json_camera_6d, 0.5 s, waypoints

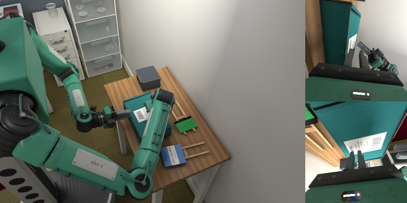R 1 31 1221, -21 21 95, -92 29 -27, 10. L -120 58 1194, 88 -17 43, 21 -69 -69, 19. Base. Camera 1065, 1 -64 -76
{"right": {"position": [0.001, 0.031, 1.221], "rotation": [0.334, 0.933, -0.132, -0.918, 0.290, -0.271], "gripper": 0.010}, "left": {"position": [-0.120, 0.058, 1.194], "rotation": [-0.418, -0.701, 0.578, 0.205, -0.693, -0.691], "gripper": 0.019}, "base": [0.000, 0.000, 0.000]}

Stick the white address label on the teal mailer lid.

{"right": {"position": [-0.043, 0.047, 1.211], "rotation": [0.334, 0.933, -0.131, -0.917, 0.290, -0.273], "gripper": 0.029}, "left": {"position": [-0.168, 0.019, 1.197], "rotation": [-0.420, -0.700, 0.577, 0.204, -0.693, -0.692], "gripper": 0.050}, "base": [0.000, 0.000, 0.000]}
